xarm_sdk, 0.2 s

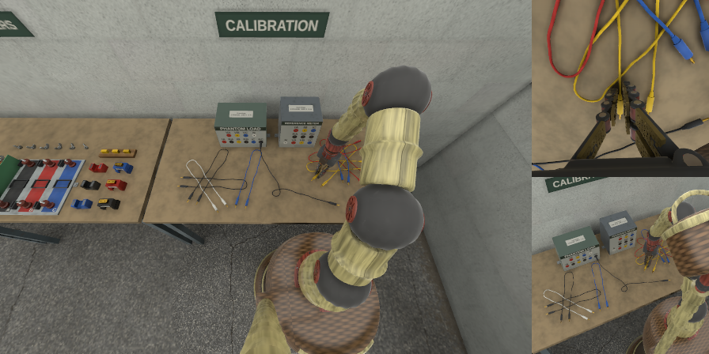R 515 -142 20, -5 6 -100, -78 -63 0, 8. Base. Camera 41 183 925, 46 -5 -88, -10 -100 0
arm.set_servo_cartesian([515.0, -142.1, 20.3, 179.9, 4.4, -50.8])
arm.set_gripper_position(54)
base.move(0.0, 0.0, 0.0)

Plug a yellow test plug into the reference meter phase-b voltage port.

arm.set_servo_cartesian([516.7, -140.7, 36.4, 180.2, 4.8, -52.8])
arm.set_gripper_position(0)
base.move(0.0, -0.1, 0.0)
